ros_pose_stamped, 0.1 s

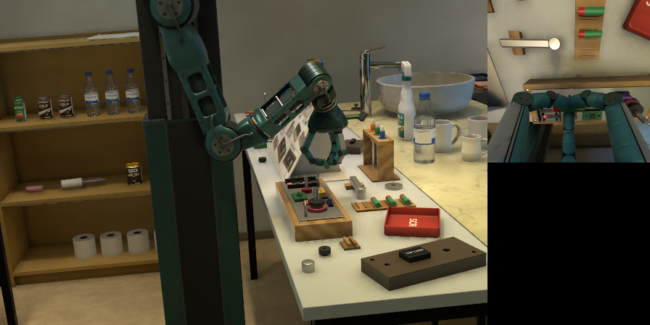R 65 355 927, 0 1 -100, 85 -52 -1, 8, tips 0 -8 135, 7 4 136, -19 11 137. Base. Camera 1620 58 1373, -96 5 -26, 7 100 -7
pose: {position: {x: 0.0650, y: 0.3552, z: 0.9267}, orientation: {x: -0.872, y: -0.489, z: -0.004, w: 0.006}}
gripper: {position: 0.0083}
thumb: {thumb_x: 0.0000, thumb_y: -0.0075, thumb_z: 0.1354}
index: {index_x: 0.0066, index_y: 0.0038, index_z: 0.1363}
middle: {middle_x: -0.0193, middle_y: 0.0111, middle_z: 0.1370}
base: {forward: 0.0000, left: 0.0000, turn_left: 0.000}

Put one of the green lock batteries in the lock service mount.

pose: {position: {x: 0.0379, y: 0.3086, z: 0.9215}, orientation: {x: -0.869, y: -0.495, z: -0.001, w: 0.000}}
gripper: {position: 0.0000}
thumb: {thumb_x: 0.0000, thumb_y: -0.0038, thumb_z: 0.1327}
index: {index_x: 0.0009, index_y: 0.0003, index_z: 0.1316}
middle: {middle_x: -0.0106, middle_y: 0.0060, middle_z: 0.1322}
